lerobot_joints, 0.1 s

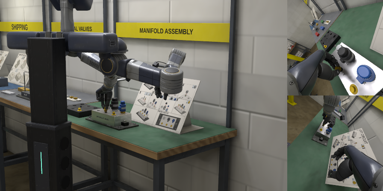R joints 94 82 -78 110 109 -75 -40, 374 -315 199, -1 0 -100, 59 81 0, 43, tips 15 18 124, 24 75 125, 6 76 125, -10 40 66, -22 39 59. L joints 1 98 -113 94 79 -100 146, 423 51 100, -6 4 -100, -57 -82 0, 5, tips 16 -36 125, 24 -57 125, 7 -56 125, -10 -43 56, -22 -42 51. Torso joints 662. Base. Camera -1443 -1138 571, 88 45 -18, 45 -89 0
{"right_j1.pos": 94.0, "right_j2.pos": 81.8, "right_j3.pos": -78.4, "right_j4.pos": 109.6, "right_j5.pos": 109.3, "right_j6.pos": -74.9, "right_j7.pos": -39.7, "right_grip.pos": 45, "right_thumb_x.pos": 15.0, "right_thumb_y.pos": 17.8, "right_thumb_z.pos": 124.2, "right_index_x.pos": 23.9, "right_index_y.pos": 75.3, "right_index_z.pos": 125.2, "right_middle_x.pos": 6.2, "right_middle_y.pos": 75.7, "right_middle_z.pos": 125.4, "right_ring_x.pos": -9.9, "right_ring_y.pos": 39.9, "right_ring_z.pos": 66.1, "right_little_x.pos": -21.7, "right_little_y.pos": 38.9, "right_little_z.pos": 59.2, "left_j1.pos": 0.9, "left_j2.pos": 97.7, "left_j3.pos": -113.2, "left_j4.pos": 93.9, "left_j5.pos": 79.3, "left_j6.pos": -99.6, "left_j7.pos": 146.4, "left_grip.pos": 6, "left_thumb_x.pos": 15.6, "left_thumb_y.pos": -36.0, "left_thumb_z.pos": 124.5, "left_index_x.pos": 24.1, "left_index_y.pos": -56.7, "left_index_z.pos": 124.9, "left_middle_x.pos": 6.7, "left_middle_y.pos": -56.2, "left_middle_z.pos": 125.4, "left_ring_x.pos": -10.2, "left_ring_y.pos": -43.0, "left_ring_z.pos": 55.9, "left_little_x.pos": -22.1, "left_little_y.pos": -42.2, "left_little_z.pos": 50.7, "t1.pos": 662.1, "forward.pos": 0.0, "left.pos": 0.0, "turn_left.pos": 0.0}

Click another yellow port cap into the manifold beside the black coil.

{"right_j1.pos": 94.0, "right_j2.pos": 81.8, "right_j3.pos": -78.4, "right_j4.pos": 109.6, "right_j5.pos": 109.3, "right_j6.pos": -74.9, "right_j7.pos": -39.7, "right_grip.pos": 44, "right_thumb_x.pos": 15.1, "right_thumb_y.pos": 17.9, "right_thumb_z.pos": 124.2, "right_index_x.pos": 23.9, "right_index_y.pos": 75.3, "right_index_z.pos": 125.1, "right_middle_x.pos": 6.2, "right_middle_y.pos": 75.6, "right_middle_z.pos": 125.3, "right_ring_x.pos": -10.0, "right_ring_y.pos": 39.9, "right_ring_z.pos": 65.6, "right_little_x.pos": -21.3, "right_little_y.pos": 38.6, "right_little_z.pos": 58.5, "left_j1.pos": 0.6, "left_j2.pos": 96.1, "left_j3.pos": -114.2, "left_j4.pos": 93.2, "left_j5.pos": 78.0, "left_j6.pos": -98.9, "left_j7.pos": 146.7, "left_grip.pos": 0, "left_thumb_x.pos": 15.6, "left_thumb_y.pos": -46.9, "left_thumb_z.pos": 121.2, "left_index_x.pos": 23.1, "left_index_y.pos": -52.9, "left_index_z.pos": 123.9, "left_middle_x.pos": 5.8, "left_middle_y.pos": -50.1, "left_middle_z.pos": 122.3, "left_ring_x.pos": -10.4, "left_ring_y.pos": -43.3, "left_ring_z.pos": 55.8, "left_little_x.pos": -21.7, "left_little_y.pos": -42.2, "left_little_z.pos": 50.6, "t1.pos": 662.1, "forward.pos": 0.0, "left.pos": 0.1, "turn_left.pos": 0.0}
